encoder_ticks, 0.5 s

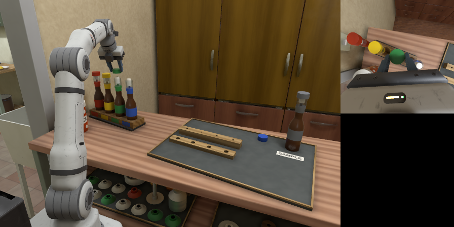R joints -21 16 66 -3 70 6, 637 211 1424, 45 12 -88, 26 -96 0, 42. Torso joints 590. Base. Camera -334 -500 1662, 85 37 -38, 39 -92 -1
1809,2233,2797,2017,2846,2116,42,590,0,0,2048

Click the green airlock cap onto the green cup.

1806,2228,2832,2016,2814,2121,32,590,0,0,2048
